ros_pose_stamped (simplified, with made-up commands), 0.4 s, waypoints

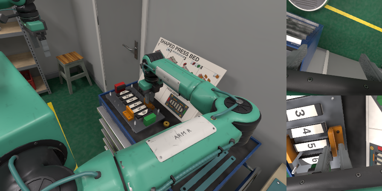R 574 -23 71, 0 1 -100, 98 -19 0, 18. L 298 381 275, 0 0 -100, 0 100 0, 110. Base. Camera 108 -388 593, 58 50 -64, 69 -73 5
right_pose: {position: {x: 0.5745, y: -0.0225, z: 0.0708}, orientation: {x: -0.771, y: -0.637, z: -0.003, w: 0.004}}
right_gripper: {position: 0.0183}
left_pose: {position: {x: 0.2976, y: 0.3805, z: 0.2750}, orientation: {x: 0.000, y: -1.000, z: 0.001, w: 0.001}}
left_gripper: {position: 0.1100}
base: {forward: 0.0000, left: 0.0000, turn_left: 0.000}

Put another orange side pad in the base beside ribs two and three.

right_pose: {position: {x: 0.5770, y: -0.1140, z: 0.1026}, orientation: {x: -0.771, y: -0.636, z: -0.003, w: 0.004}}
left_pose: {position: {x: 0.2971, y: 0.3796, z: 0.2754}, orientation: {x: 0.000, y: -1.000, z: 0.000, w: 0.000}}
